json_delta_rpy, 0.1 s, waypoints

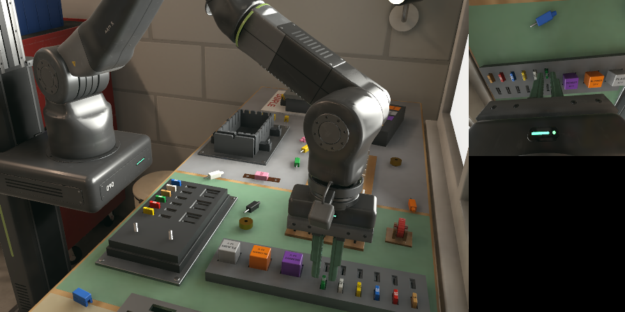R 658 -256 47, 0 0 -100, -100 -4 0, 13. Base. Camera 697 -773 466, -29 85 -43, 95 33 0

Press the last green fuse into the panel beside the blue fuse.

{"arm": {"position": {"x": 0.7, "y": -0.2, "z": -11.9}, "rotation": {"roll": 0.1, "pitch": -0.2, "yaw": 0.5}}, "base": {"forward": 0.3, "left": 0.2, "turn_left": 0.0}}
